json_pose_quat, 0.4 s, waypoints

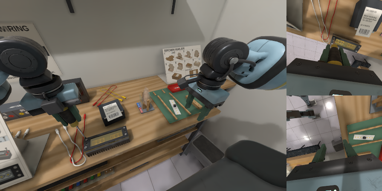R 354 -302 191, 0 0 -100, 100 -1 0, 55. L 469 125 200, -1 0 -100, 10 -99 0, 29. Base. Head -21 39. Camera 194 -31 470, 72 -28 -63, -36 -93 0
{"right": {"position": [0.354, -0.302, 0.191], "rotation": [0.003, -0.709, -0.705, 0.000], "gripper": 0.055}, "left": {"position": [0.469, 0.125, 0.200], "rotation": [0.001, -0.999, -0.052, 0.004], "gripper": 0.029}, "base": [0.000, 0.000, 0.000], "head": [-0.368, 0.684]}

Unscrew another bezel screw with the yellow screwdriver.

{"left": {"position": [0.468, 0.123, 0.197], "rotation": [0.000, -0.972, 0.236, 0.001], "gripper": 0.000}}
